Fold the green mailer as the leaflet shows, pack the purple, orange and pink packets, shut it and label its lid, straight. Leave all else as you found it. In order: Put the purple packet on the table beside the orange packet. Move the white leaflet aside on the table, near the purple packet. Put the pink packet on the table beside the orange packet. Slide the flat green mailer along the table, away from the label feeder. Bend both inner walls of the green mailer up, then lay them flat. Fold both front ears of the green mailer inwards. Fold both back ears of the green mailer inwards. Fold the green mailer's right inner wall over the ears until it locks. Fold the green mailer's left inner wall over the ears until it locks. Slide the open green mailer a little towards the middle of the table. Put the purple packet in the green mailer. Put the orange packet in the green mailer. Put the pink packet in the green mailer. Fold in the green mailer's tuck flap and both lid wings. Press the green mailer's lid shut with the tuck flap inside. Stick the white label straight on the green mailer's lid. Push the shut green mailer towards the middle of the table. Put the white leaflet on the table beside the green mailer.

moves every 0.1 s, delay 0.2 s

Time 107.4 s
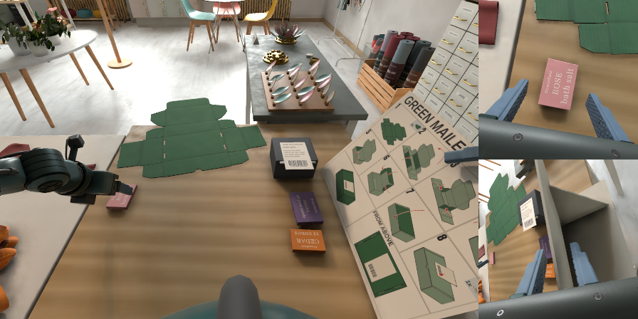C543 R599573330458571557587550501038e634528225 L419619349503587550600500495081e374541269 E500543

R504486494
R509473489500500500510
R511468486 L500500500
R510470487
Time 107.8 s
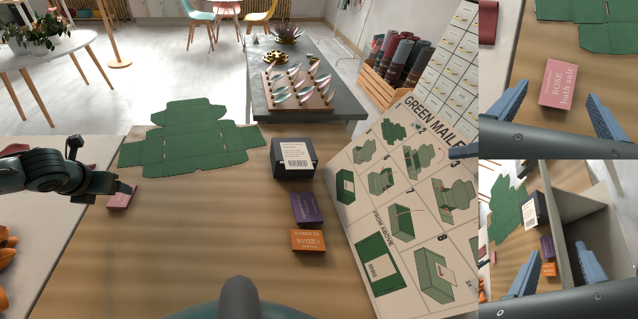C543 R600568328458571557587550501052e634527224 L419619349503587550600500495081e374541269 E500543

R506482492
hold
hold
hold
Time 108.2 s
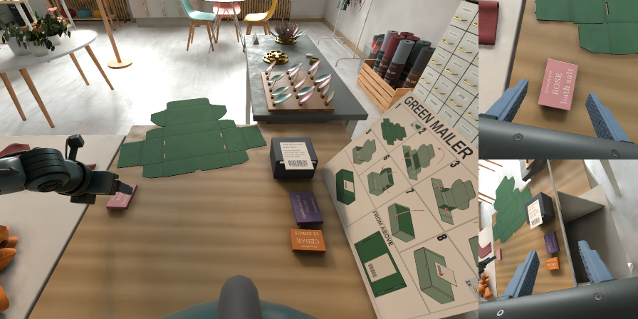C543 R603558324458571557587550501055e633525218 L419619349503587550600500495081e374541269 E500543

hold
hold
hold
R501500500 L500500499
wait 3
L502511504
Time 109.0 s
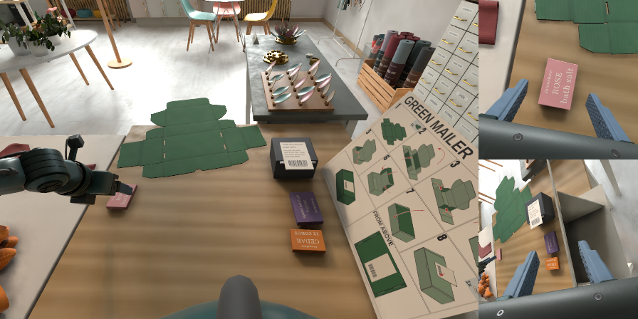C543 R604558324458571557587550501055e633525218 L419619348502587550600500495081e374541269 E500543

L504521508e507504514
L503525511e510506518
L501522512
L500514507
